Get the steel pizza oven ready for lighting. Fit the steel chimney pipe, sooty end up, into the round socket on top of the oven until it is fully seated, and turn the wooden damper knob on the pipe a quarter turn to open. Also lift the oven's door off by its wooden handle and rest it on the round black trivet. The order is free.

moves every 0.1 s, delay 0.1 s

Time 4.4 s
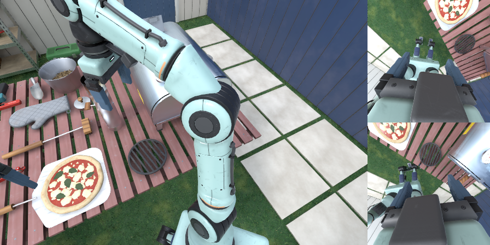C554 R460589336500600500532500595094e517563301 L426589263500600500532500595094e464567209

hold
R502502501500501501500
R505504503501504502500
R512509507502508505500
R519513511503513508500
R525518514503517511500
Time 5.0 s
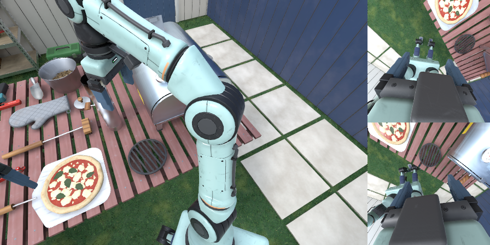C554 R462591337497600501536500593094e522561297 L426589263500600500532500595094e464567209

R529520516503519513500
R530521517503520513500
R531521518504521514500
R531521518504521514500
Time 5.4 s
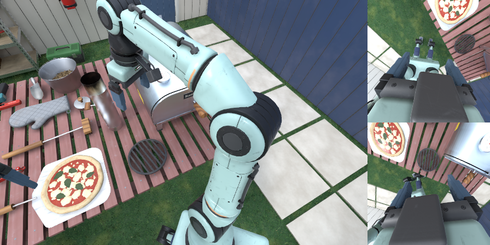C554 R472599343482598508558504582094e533559287 L426589263500600500532500595094e464567209

R531521518503521514500
R531521518503520514500
R531521518503520514500
R532521518503520515500
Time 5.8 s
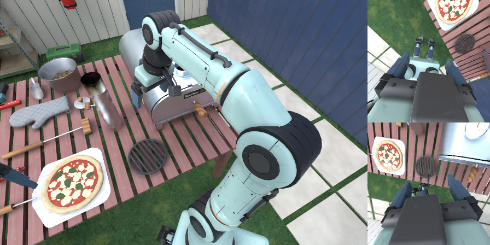C554 R481605349470594516572511568094e542559277 L426589263500600500532500595094e464567209

R532521518502520515500
R532521519502520515500
R532521519502520515500
R533521519502520515500
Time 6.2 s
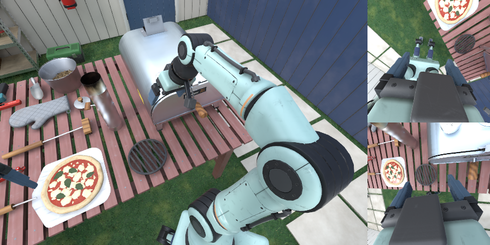C554 R493613356458587528584525548094e548560271 L426589263500600500532500595094e464567209

R533521519502519516500
R533521519502519516500
R533521520502518517500
R534521519502518517500
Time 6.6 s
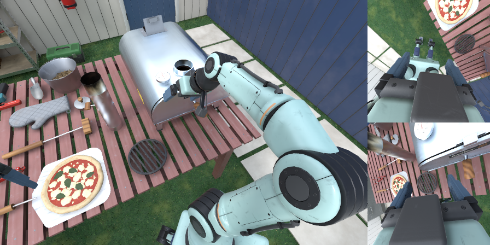C554 R504620362450577539586540530094e554562268 L426589263500600500532500595094e464567209

R534521519502518517500
R534520519502518517500
R535520520503518518500
R535520520503517518500
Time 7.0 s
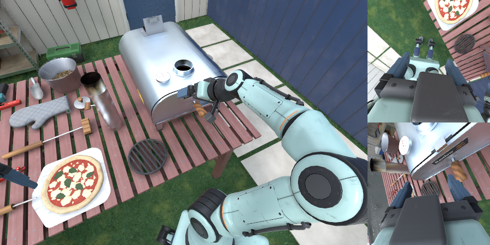C554 R515626369445565552581557514094e564567269 L426589263500600500532500595094e464567209

R535521519503517518500
R532521518502516518500
R529521517502516519495
R523521515503515520500
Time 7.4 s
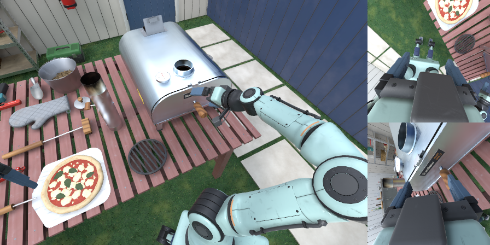C554 R525632375443553563570571503094e578577270 L426589263500600500532500595094e464567209

R519520514503515520493
R513520512503514520500
R508520510503514520495
R504520507504513521500
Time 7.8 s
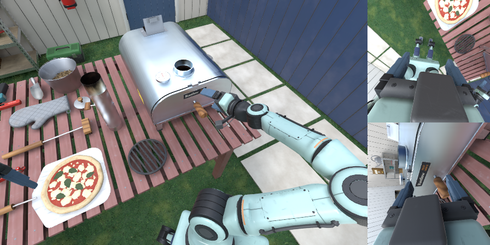C554 R531639379444538573552586495081e594596271 L426589263500600500532500595094e464567209

R501520506505513521495
R500518505504511519500e527578503
R500515504503509515500e514550504
R500511504503506512500e505522505
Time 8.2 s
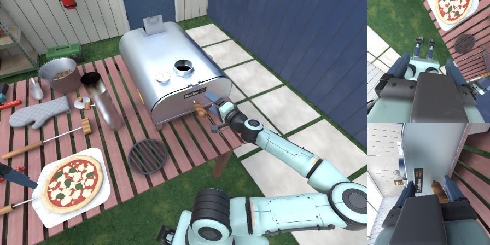C554 R531646381448520583528596494076e604621272 L426589263500600500532500595094e464567209

R500509503503505510500e502509505
R499509503503505510496e502506506
R499511503504506513500e501508511
R499513503505507516500e500510516
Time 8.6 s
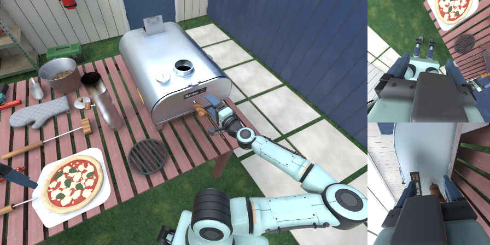C554 R531649382451513586517598495072e604624274 L426589263500600500532500595094e464567209

R499512503505506515500e502511513
R499509502504504512500e500510513
hold
R500502500501501503497
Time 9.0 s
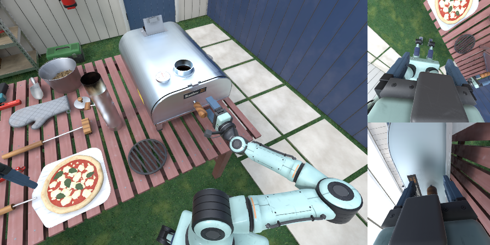C554 R531653383456501590501600500072e605628279 L426589263500600500532500595094e464567209

R500500500500500500497
hold
hold
hold
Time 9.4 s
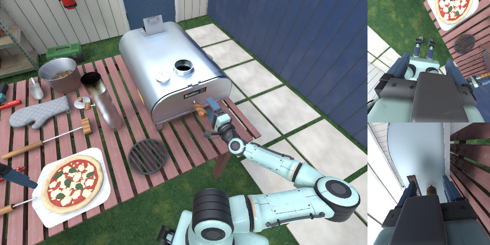C554 R531653383456500590500600500069e605627279 L426589263500600500532500595094e464567209

hold
R496500501
R491500501e497490512
R482501502e494482524
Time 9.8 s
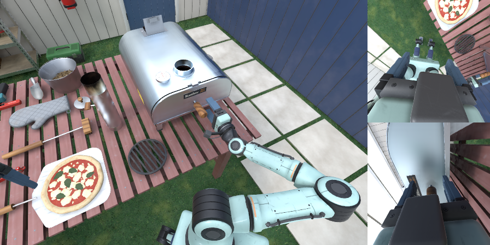C554 R531653383456500590500600500069e604627280 L426589263500600500532500595094e464567209

R475501503e490474534
R471501503e487472539
R473500503500499501500e484472538
R479500503e485477531
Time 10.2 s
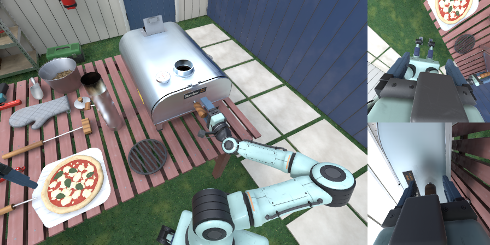C554 R523653384456500590500600500069e600618292 L426589263500600500532500595094e464567209

R485500502e488483522
R492499501500500500500
hold
R499500500
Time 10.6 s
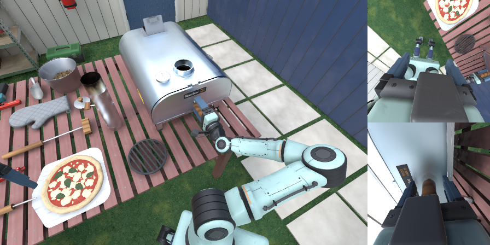C554 R518653385455500589500600500069e597613297 L426589263500600500532500595094e464567209

R500500500500500500460
R500500500500500500460
R500500500500500500460
R500500500500500500465
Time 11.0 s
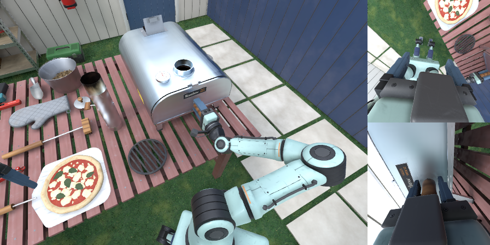C554 R518653385455500589500600500035e597613297 L426589263500600500532500595094e464567209

hold
hold
R500498500
R500494500
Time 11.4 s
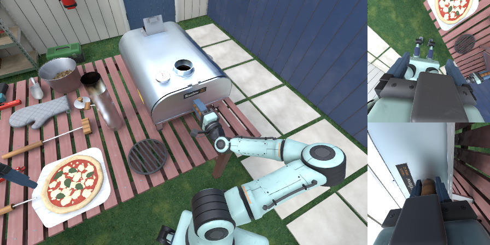C554 R518653385455500589500600500036e597614297 L426589263500600500532500595094e464567209

R500487500
R501480499
R505476498499500499500
R511476497498500498500
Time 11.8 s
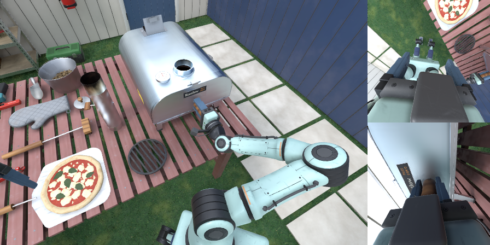C554 R518650385455501589500600498036e596608294 L426589263500600500532500595094e464567209

R520478494495500497500
R525481491492500496500
R523482488488501494500
R515482485485501492500
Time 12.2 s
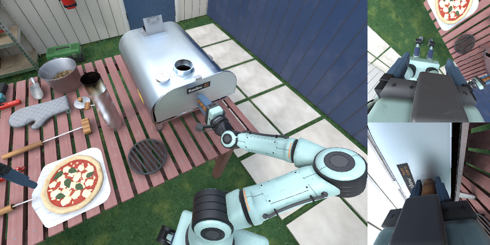C554 R525643382455513588505599488036e594597281 L426589263500600500532500595094e464567209

R504482483482500490500
R495483482481500490500
R490484481480500489500
R488484480480500490500
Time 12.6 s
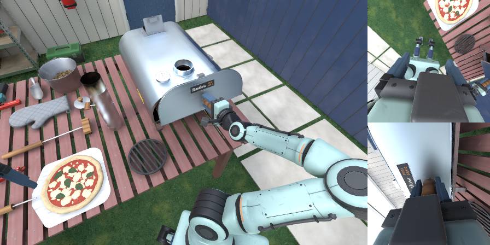C554 R526638377458535584515594469036e580579270 L426589263500600500532500595094e464567209

R486486478480500490500
R485488474480500490500
R483492470480500490500
R481495466480500489500
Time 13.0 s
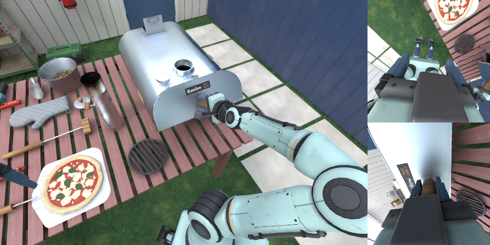C554 R522635369464560572526580446036e563567262 L426589263500600500532500595094e464567209

R479499462480499490500
R477502459480499490500
R475505457480499490500e471491490
R473508457480500490500e473492495
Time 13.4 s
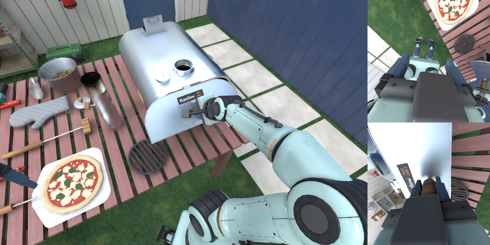C554 R514636355474582552536558427036e550562258 L426589263500600500532500595094e464567209

R467513460480500490500
R462519464480500490500
R455526469481499490500
R451532473482499491500
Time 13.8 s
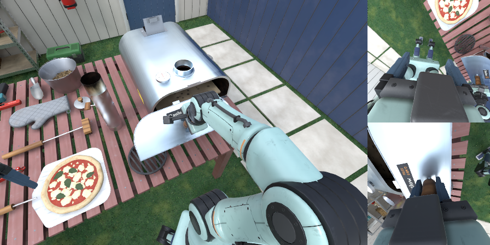C554 R502642343485594530541534415036e540559262 L426589263500600500532500595094e464567209

R450536474484499493500
R450539474486499494500
R452540477490499496500
R454540481492499496500
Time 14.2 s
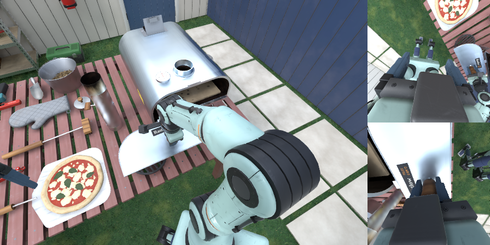C554 R488654335493599515544516412036e529557277 L426589263500600500532500595094e464567209

R456538488495499498500
R460534494496500499500
R468527498498500500500
R477518500
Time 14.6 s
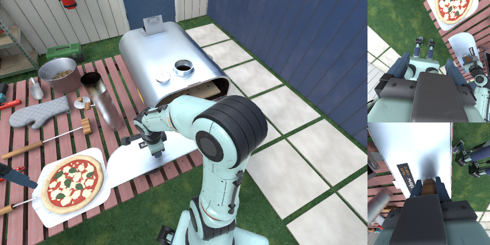C554 R474667331497600508544508411036e520560293 L426589263500600500532500595094e464567209

hold
R494502500500499501500
hold
hold
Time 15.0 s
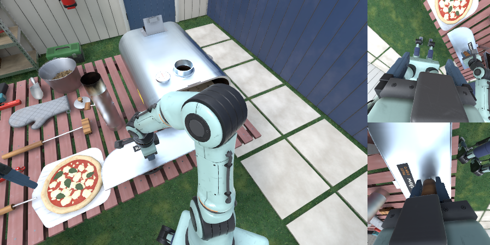C554 R469671331496600507545508411036e518562298 L426589263500600500532500595094e464567209

hold
R500503502
R500510505
R499521509
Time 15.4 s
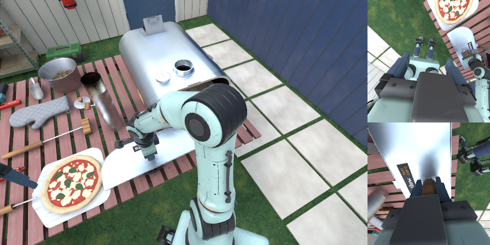C554 R469672331496600507545508411036e517562299 L426589263500600500532500595094e464567209

R498528511
R498529510
R498525507
R499518503
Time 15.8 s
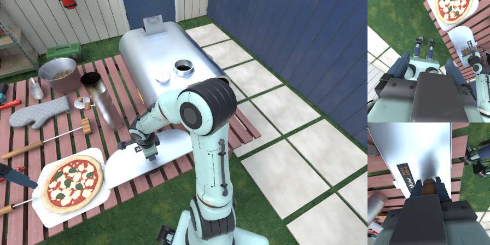C554 R469681335496600507545508411036e515567309 L426589263500600500532500595094e464567209

R499512501
R500507500
R500504500
hold
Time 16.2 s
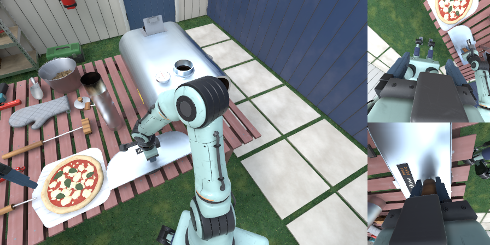C554 R469686335496600507545508411036e514569312 L426589263500600500532500595094e464567209

hold
hold
R500498500500500500500
hold
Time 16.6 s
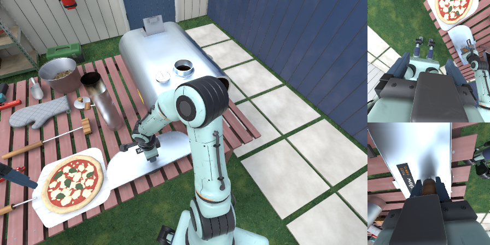C554 R468686336496600507545508411036e514569312 L426589263500600500532500595094e464567209

hold
hold
R500500500500500500535
hold
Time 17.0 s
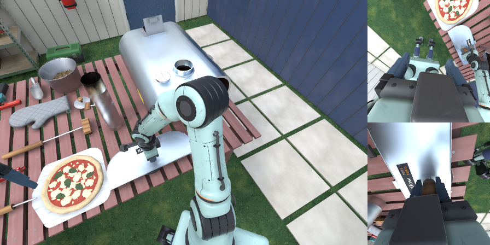C554 R469686336496600507545508411036e514569312 L426589263500600500532500595094e464567209

hold
hold
R500500500
R500496500501500499500
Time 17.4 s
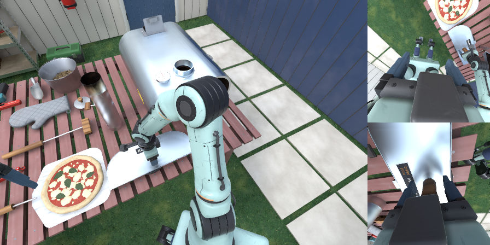C554 R469686336496600507545508411071e514569312 L426589263500600500532500595094e464567209

R501488500502499498500
R501472501505497495500
R501454502508495493500
R497442504512493491500
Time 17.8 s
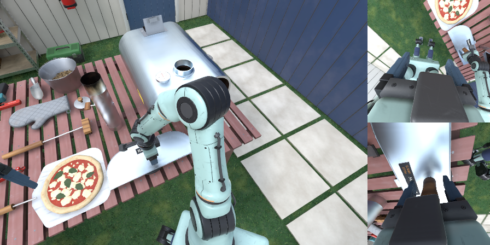C554 R469679336500599512548510413071e515566306 L426589263500600500532500595094e464567209

R492438506514491489500
R483448509516490488500
R474461513517489487500
R466473515518489487500
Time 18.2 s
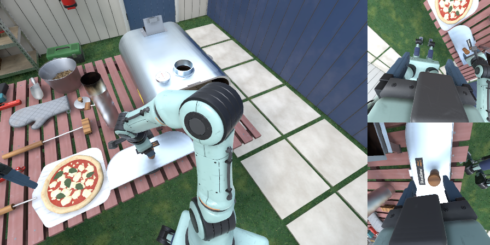C554 R464661338510595529559518421071e516563300 L426589263500600500532500595094e464567209

R461478517519489487524
R459480517519489487500
R459481516519489487500
R459481516519489487500
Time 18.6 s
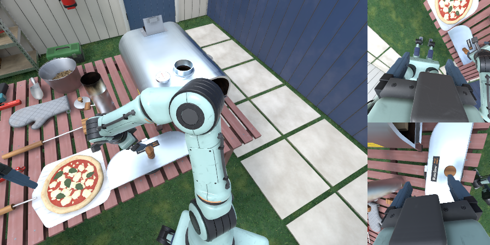C554 R452654344518585550571524434094e507570311 L426589263500600500532500595094e464567209

R459481516519489487500e459532527
R459481516519489486500
R459481515519489486500
R459481515519489486500
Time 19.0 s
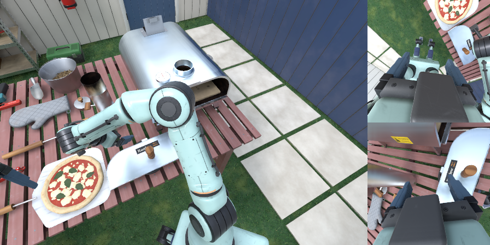C554 R440648348522571567581525447094e494581319 L426589263500600500532500595094e464567209

R459480515519488487500
R460481515519488487500
R463483515519488487500
R467487516519489486500e471517490
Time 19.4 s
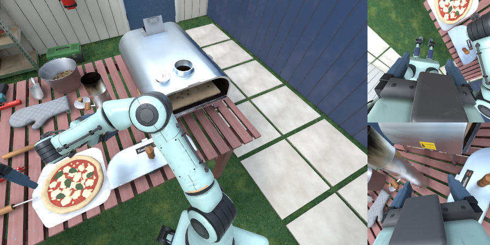C554 R426642353522551583590521463094e481588318 L426589263500600500532500595094e464567209

R471491516519489486500
R476495517518489487500
R480498517518488487500
R485502518518488487500
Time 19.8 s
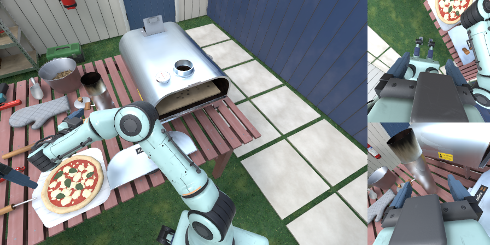C554 R417639358517529594597513478094e474593316 L426589263500600500532500595094e464567209

R490506517517489487500
R494507514514491490500
R497506510510493493500
R499504506506496496500
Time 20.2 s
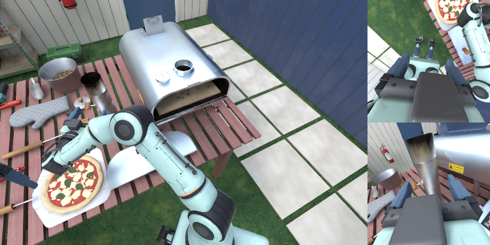C554 R413640364508510599600502492094e472597316 L426589263500600500532500595094e464567209

hold
R500501501
hold
hold
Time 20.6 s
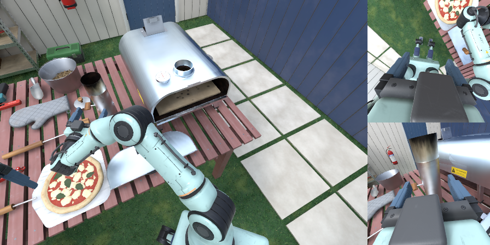C554 R413641365506506600600500494094e471597316 L426589263500600500532500595094e464567209

R501502508
R501504517
R502508530
R503510539
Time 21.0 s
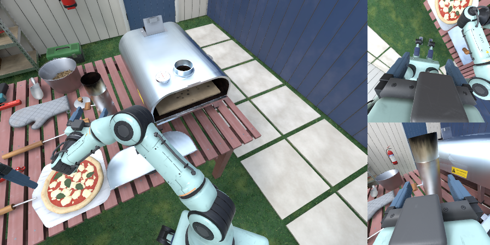C554 R413642368506506600600500494094e472598318 L426589263500600500532500595094e464567209

R504509544
R503506544
R503504541
R503502537
